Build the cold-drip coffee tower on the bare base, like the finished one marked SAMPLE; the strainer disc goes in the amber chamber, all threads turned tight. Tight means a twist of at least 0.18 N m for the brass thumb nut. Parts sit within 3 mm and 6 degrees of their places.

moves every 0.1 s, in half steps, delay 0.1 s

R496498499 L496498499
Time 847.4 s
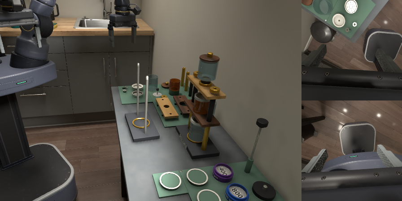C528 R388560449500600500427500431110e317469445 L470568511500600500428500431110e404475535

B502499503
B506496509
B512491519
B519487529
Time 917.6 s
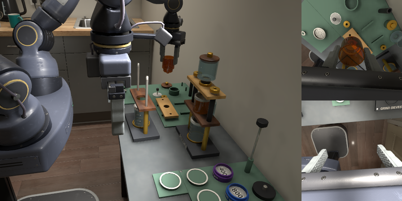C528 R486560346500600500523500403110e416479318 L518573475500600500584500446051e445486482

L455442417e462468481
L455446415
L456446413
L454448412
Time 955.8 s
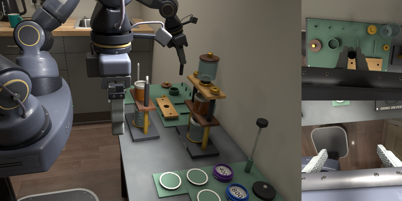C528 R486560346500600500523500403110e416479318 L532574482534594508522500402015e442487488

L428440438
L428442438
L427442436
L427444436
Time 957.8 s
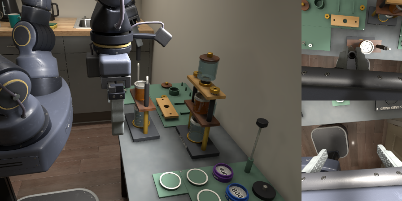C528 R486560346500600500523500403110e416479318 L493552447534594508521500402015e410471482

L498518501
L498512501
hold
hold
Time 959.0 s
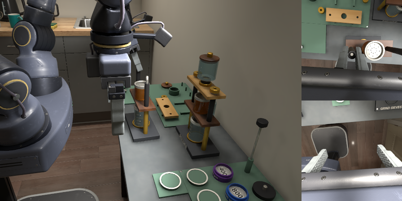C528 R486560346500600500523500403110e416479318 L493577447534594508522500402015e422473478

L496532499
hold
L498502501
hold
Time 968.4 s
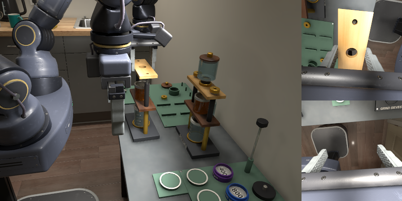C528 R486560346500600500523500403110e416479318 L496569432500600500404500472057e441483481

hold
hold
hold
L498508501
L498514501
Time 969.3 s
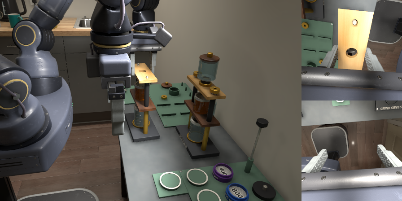C528 R486560346500600500523500403110e416479318 L496571432500600500404500472057e442484481

L498508501
L498516501
L498514501
hold
hold
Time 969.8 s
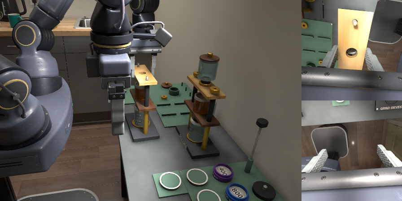C528 R486560346500600500523500403110e416479318 L496573432500600500404500472057e443484481

L498504499500500500515
hold
hold
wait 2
L498498501
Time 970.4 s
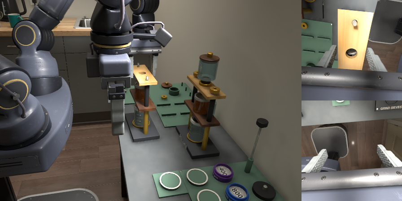C528 R486560346500600500523500403110e416479318 L496574432500600500404500472072e443485481

L496480505
L495450511500498500500
L489432532501494498466
L477434560500488500500
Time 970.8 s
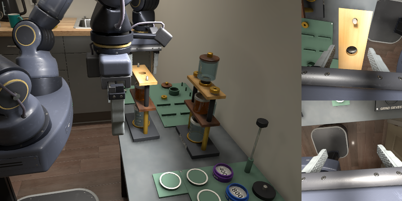C528 R486560346500600500523500403110e416479318 L496568433500600500404500471072e438482483

L468460585500486500500
L466492599500484500500
L465518602500482500500
L466532600500482500500
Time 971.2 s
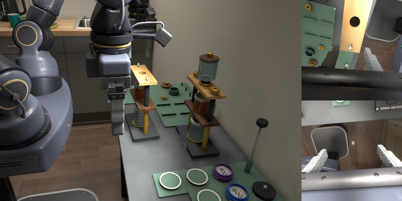C528 R486560346500600500523500403110e416479318 L490562450500600500408500461040e425478490

L466542599500482500500
L467546595500482500500
L466552590502482501500
L466556590502484501500
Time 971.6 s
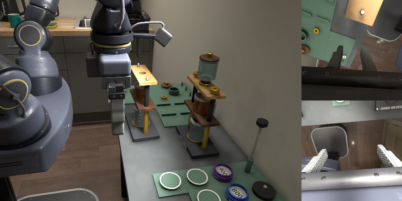C528 R486560346500600500523500403110e416479318 L483572472500600500414500448038e417477494

L469562589500486500500
L470566585500486500500
L471570581500484500500
L473574575500486500500
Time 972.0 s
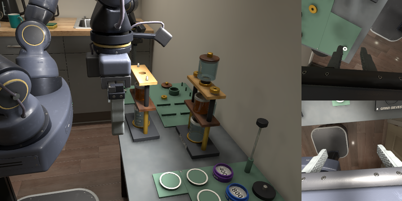C528 R486560346500600500523500403110e416479318 L477586490500600500420500440038e416479499

L476580570500488500500
L478586562502490501500e529534537
L483584547502490499500e535538537
L487582532
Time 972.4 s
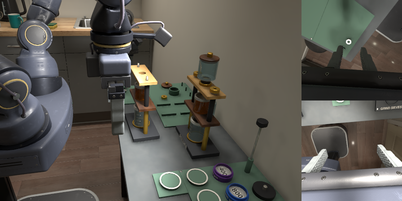C528 R486560346500600500523500403110e416479318 L473601502500600500425500434038e421486506

L492560514
L496528505500500500500
hold
hold
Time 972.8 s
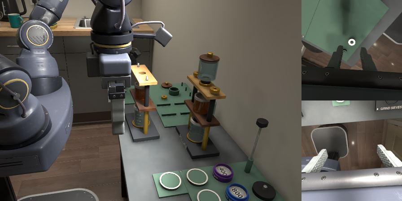C528 R486560346500600500523500403110e416479318 L472611505500600500426500433038e426489509

hold
hold
L499526498
L499552498
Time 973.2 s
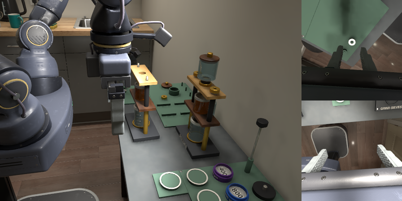C528 R485560346500600500523500403110e416479318 L472613505500600500426500433038e427490509

L499562498
L500554500
L498530499
hold
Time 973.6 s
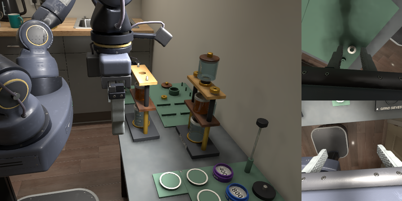C528 R486560346500600500523500403110e416479318 L472624505500600500426500433038e435496511

hold
L498498499500500500462
hold
hold
hold
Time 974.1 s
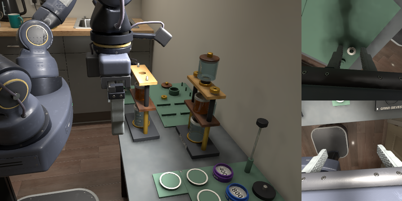C528 R486560346500600500523500403110e416479318 L472624505500600500426500433026e435496511

hold
hold
hold
hold
L500474500
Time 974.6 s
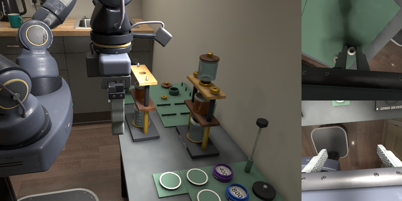C528 R486560346500600500523500403110e416479318 L472624505500600500426500433018e435496511

L500446500
L499428498
L500422494500498500500
L502408484500496500500
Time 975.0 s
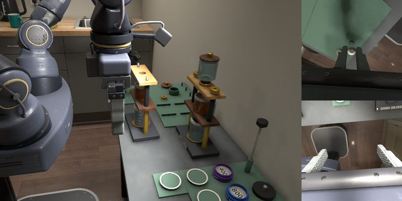C528 R485560346500600500523500403110e416479318 L472611504500600500426500432018e426489508

L507394475500496500500
L511394460500494500500
L516398449500490500500
L520406435500488500500
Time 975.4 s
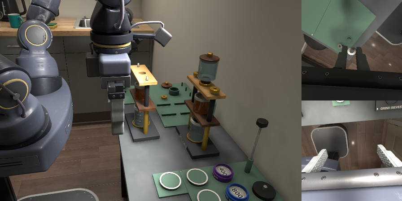C528 R486560346500600500523500403110e416479318 L475587495500600501431501428018e415480500

L521414425500488500500
L525424418498486499500
L527432410498484499500
L529442404499484502500
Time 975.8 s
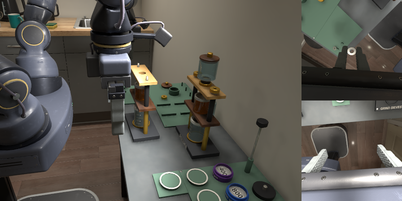C528 R486560346500600500523500403110e416479318 L480574480501600500437501422018e413476494

L530448400499484502500
L532454399500484500500
L531458398498482499500
L531462397498482499500
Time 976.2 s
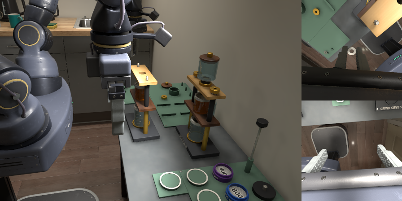C528 R486560346500600500523500403110e416479318 L487563457500600500448500414018e420476490

L531466397500482500500
L532472393501482498500
L534476393501482498500
L535480391498480499500
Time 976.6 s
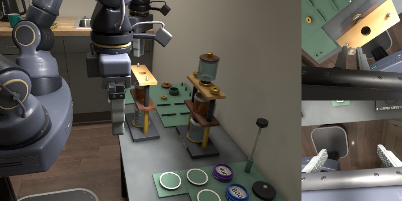C528 R486560346500600500523500403110e416479318 L494558438500600501458501409018e432478481

L532484393498482499500
L528496408498484499500e554522449
L521506431500488500500
L510512463
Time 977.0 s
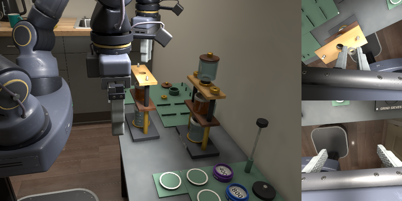C528 R486560346500600500523500403110e416479318 L500557419499600500469500405018e443482470

L501512488499498498500
L498508501
L497506503
hold
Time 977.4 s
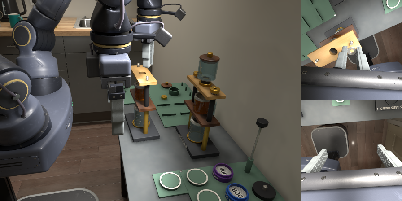C528 R486560346500600500523500403110e416479318 L500559417500600500470500405018e444482469

hold
hold
L498518501
L498534501
L497538503
